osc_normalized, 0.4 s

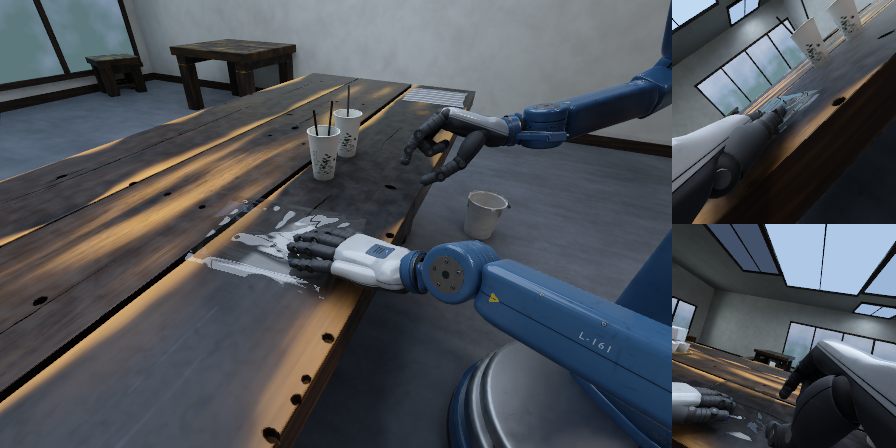R 401 -387 912, 73 -1 -69, 58 -51 63, 22, tips 21 36 176, 22 97 178, 9 62 105, -14 57 94, -31 55 84. L 593 -271 718, 17 -28 -95, -48 82 -32, 42, tips 79 -147 106, 38 -204 137, 6 -217 145, -25 -206 138, -56 -171 126. Camera 783 153 1210, -28 -77 -58, -94 33 2

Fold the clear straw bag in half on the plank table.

[0.000, 0.000, 0.000, 0.000, 0.000, 0.000, 0.67, 0.000, 0.000, 0.000, 0.000, 0.000, 0.000, 0.000, 0.000, 0.000, 0.000, 0.000, 0.000, 0.000, 0.000, 0.000, -0.274, 0.237, -0.004, 0.002, -0.007, -0.076, 0.43, 0.000, 0.000, 0.000, 0.000, 0.000, 0.000, 0.000, 0.009, 0.015, 0.000, 0.000, 0.000, 0.000, 0.000, 0.000]
